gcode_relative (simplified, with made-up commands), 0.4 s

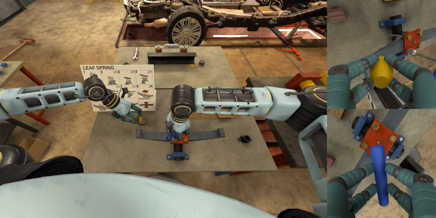R 337 2 276, 0 -1 -100, -69 -73 0, 12, tips 18 -16 131, 19 11 130, -19 15 131, -19 -13 130. L 365 194 267, 6 -47 -88, -2 -88 47, 7, tips 18 11 130, 19 -12 129, -19 -11 130, -19 11 129. Base. Head 12 57. Camera 122 16 775, 53 11 -84, 20 -98 0

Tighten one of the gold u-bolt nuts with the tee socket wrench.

T1 G91 G1 X-0.5 Y1.3 Z-0.1 A0.5 B-0.2 C-47.1 S0.5
T2 G91 G1 X0.0 Y0.0 Z0.0 A0.0 B0.0 C0.0 S0.0
